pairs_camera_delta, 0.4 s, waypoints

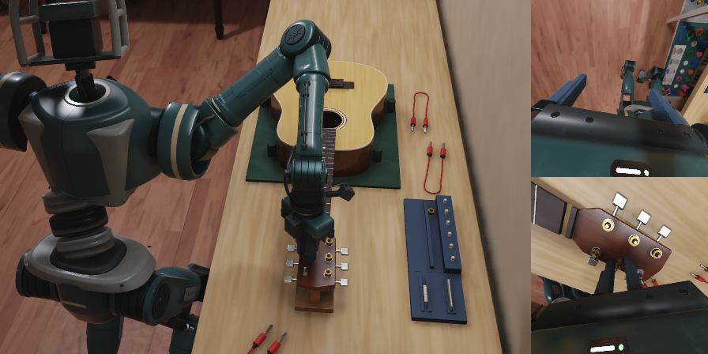R 84 153 1378, 2 76 65, 59 51 -63, 19. L -572 -406 1700, 2 76 65, 96 16 -23, 110. Base. Camera 1119, -2 -76 -65

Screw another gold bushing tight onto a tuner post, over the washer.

R: position x=+0 y=+0 z=+0 rotation rx=+0.0 ry=+0.4 rz=+0.3 grip=-19 | L: position x=+0 y=+0 z=+0 | base forward=+0 left=+0 turn_left=+0.0
